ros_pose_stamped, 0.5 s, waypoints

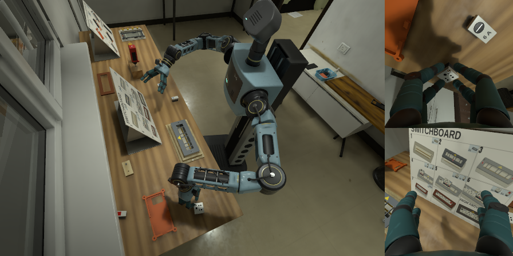R 521 -139 200, 59 60 -53, 71 -70 0, 112, tips 19 -66 131, 19 66 131, -19 66 131, -19 -66 131. L 365 477 70, -22 19 -96, -62 -78 -1, 15, tips 19 16 131, 19 -16 131, -19 -15 131, -19 16 131. Base. Camera 462 680 933, -15 -56 -81, -99 13 9
right_pose: {position: {x: 0.5206, y: -0.1392, z: 0.1995}, orientation: {x: -0.808, y: -0.338, z: -0.446, w: 0.187}}
right_gripper: {position: 0.1117}
right_thumb: {thumb_x: 0.0186, thumb_y: -0.0664, thumb_z: 0.1315}
right_index: {index_x: 0.0186, index_y: 0.0663, index_z: 0.1311}
right_middle: {middle_x: -0.0186, middle_y: 0.0661, middle_z: 0.1312}
right_ring: {ring_x: -0.0186, ring_y: -0.0659, ring_z: 0.1310}
left_pose: {position: {x: 0.3652, y: 0.4774, z: 0.0703}, orientation: {x: -0.934, y: 0.326, z: 0.138, w: 0.051}}
left_gripper: {position: 0.0152}
left_thumb: {thumb_x: 0.0185, thumb_y: 0.0156, thumb_z: 0.1313}
left_index: {index_x: 0.0186, index_y: -0.0158, index_z: 0.1314}
left_middle: {middle_x: -0.0186, middle_y: -0.0155, middle_z: 0.1314}
left_ring: {ring_x: -0.0186, ring_y: 0.0156, ring_z: 0.1313}
base: {forward: 0.0000, left: 0.0000, turn_left: 0.000}

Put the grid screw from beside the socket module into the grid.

right_thumb: {thumb_x: 0.0186, thumb_y: -0.0658, thumb_z: 0.1315}
right_index: {index_x: 0.0186, index_y: 0.0656, index_z: 0.1311}
right_middle: {middle_x: -0.0186, middle_y: 0.0654, middle_z: 0.1316}
right_ring: {ring_x: -0.0186, ring_y: -0.0653, ring_z: 0.1316}
left_pose: {position: {x: 0.3653, y: 0.4777, z: 0.0357}, orientation: {x: -0.932, y: 0.330, z: 0.139, w: 0.051}}
left_gripper: {position: 0.0146}
left_thumb: {thumb_x: 0.0185, thumb_y: 0.0152, thumb_z: 0.1314}
left_index: {index_x: 0.0186, index_y: -0.0157, index_z: 0.1314}
left_middle: {middle_x: -0.0186, middle_y: -0.0154, middle_z: 0.1314}
left_ring: {ring_x: -0.0186, ring_y: 0.0158, ring_z: 0.1314}
